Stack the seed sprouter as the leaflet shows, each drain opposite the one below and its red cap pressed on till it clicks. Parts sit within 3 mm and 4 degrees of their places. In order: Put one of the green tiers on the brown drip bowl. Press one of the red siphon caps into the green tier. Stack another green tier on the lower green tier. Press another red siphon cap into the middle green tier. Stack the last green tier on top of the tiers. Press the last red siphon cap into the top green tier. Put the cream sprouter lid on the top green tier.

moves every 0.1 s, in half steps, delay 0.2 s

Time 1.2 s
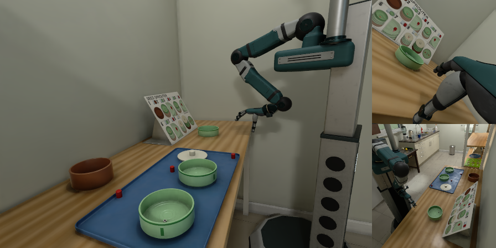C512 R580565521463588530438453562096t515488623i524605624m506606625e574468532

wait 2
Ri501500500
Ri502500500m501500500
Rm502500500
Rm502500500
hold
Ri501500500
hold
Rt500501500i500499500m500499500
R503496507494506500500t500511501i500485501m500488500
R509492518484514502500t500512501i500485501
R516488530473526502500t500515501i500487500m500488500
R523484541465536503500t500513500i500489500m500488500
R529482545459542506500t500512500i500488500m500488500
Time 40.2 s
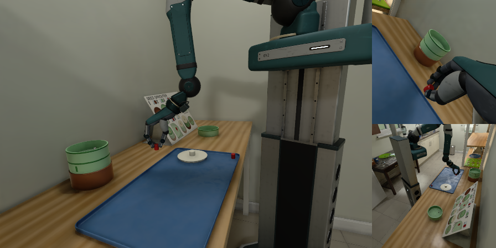C512 R461549413493600501401493509010t515535624i523560625m507559625e501409413

R380464501t500510497m499496498
R379472499500498500500t500511497i500494499m499495498
R383482499t501513496i499493498m500494498
R392492500
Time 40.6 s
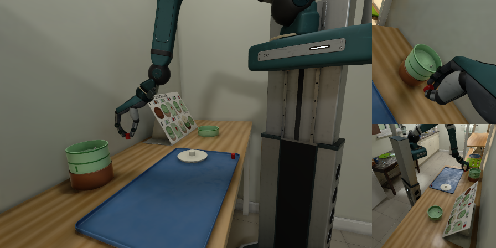C512 R435539413494600500401494508009t515535624i523560625m506559625e501408412

R412504501501498502500t501513495i499492497m500493497
R434516501
R461526500
R487530499
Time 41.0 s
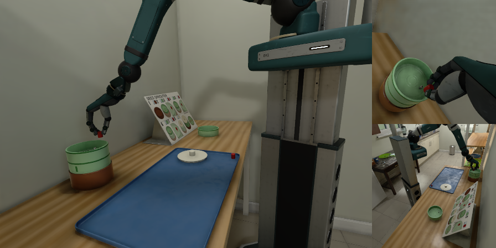C512 R413539413494600500400494506008t515536624i524560625m506559625e497418411

R498520501
hold
R503502501
R502502499
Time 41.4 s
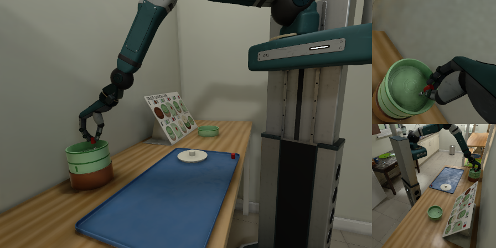C512 R410543413494600500400494506008t515536623i524559625m506558625e495423411

hold
hold
R502502499t502521492i497489497m499490496
R502506499t503527488i497486495m499487494
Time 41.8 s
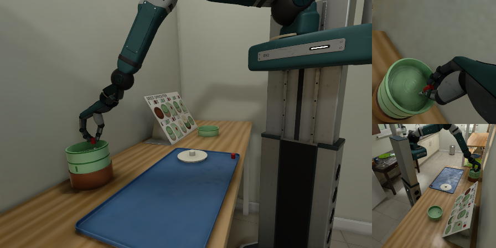C512 R410544413494600500400494506008t515536623i524559625m506558625e495423411

R502510499t503528488
R500510500i497485494m500487494
R500510500
R500510500
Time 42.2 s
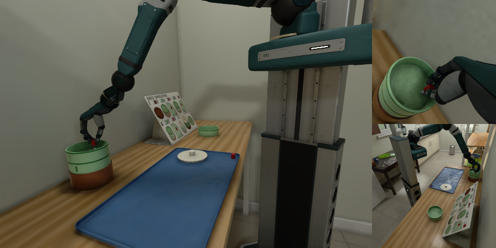C512 R410545413494600500400494506006t515537623i524559625m506558625e495424411

R500510500
R500510500
R500510500
R500510500
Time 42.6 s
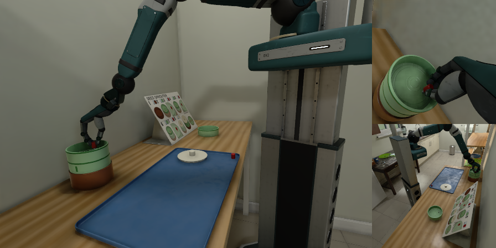C512 R410548413494600500400494506007t515537624i524559625m507558625e495426411

R500510500
R502510499
R502510499
R502510499
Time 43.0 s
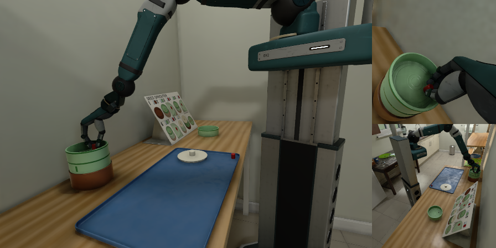C512 R410550413494600500400494506007t515537624i524559625m507558625e494428411

R502510499
R502514499
R502518499
R502520499
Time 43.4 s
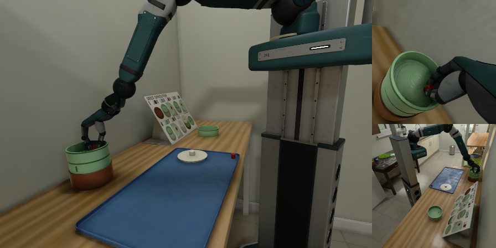C512 R410551413493600500400493506007t515537624i524559625m507558625e494429411

R498502501500500500500
R500500500
hold
R502502499
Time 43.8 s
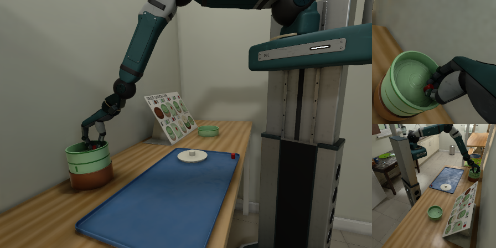C512 R410551413493600501400493506007t515537624i524559625m507558625e494429411

hold
hold
R504502500499502498500
Rt503521492i498488496m499490495
R504500500t501507498i499496499m500496499
